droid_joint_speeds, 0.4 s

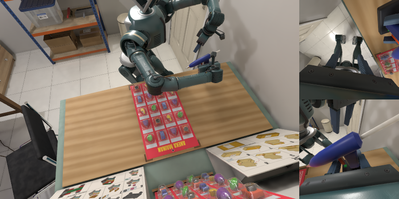R joints 95 45 -94 83 -28 79 -96, 458 -106 963, -35 79 -51, 84 51 20, 45. L joints 112 10 -92 83 -55 100 67, 387 -14 992, -25 3 -97, -14 -99 1, 54. Torso joints 275. Base. Camera 463 -834 1661, -25 45 -86, 91 42 -5

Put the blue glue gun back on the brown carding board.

[-0.13, -0.25, -0.11, -0.41, 0.13, 0.62, -0.12, 0.61, 0.00, 0.00, 0.00, 0.00, 0.00, 0.00, 0.00, 0.51, -0.001, 0.000, 0.000, 0.000]
